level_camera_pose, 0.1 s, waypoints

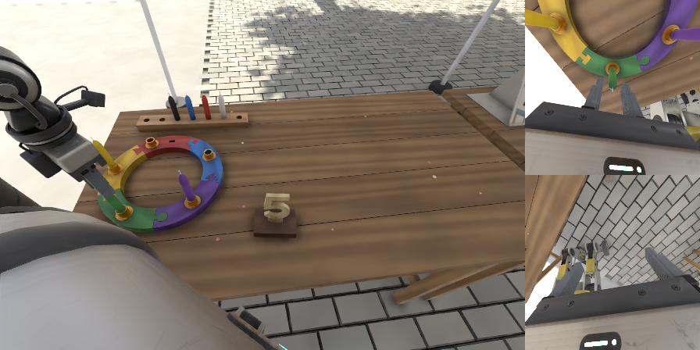R 439 170 -32, 0 100 0, 85 0 -52, 110. L -303 336 252, 0 100 0, 84 0 -54, 32. Base. Head 31 50. Camera 457, 0 77 64, 100 0 0
R610543242500600500585500448110 L424584313500600500584500446032 B500500500 E500500

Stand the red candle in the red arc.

L424576316500600500584500446037 E501501
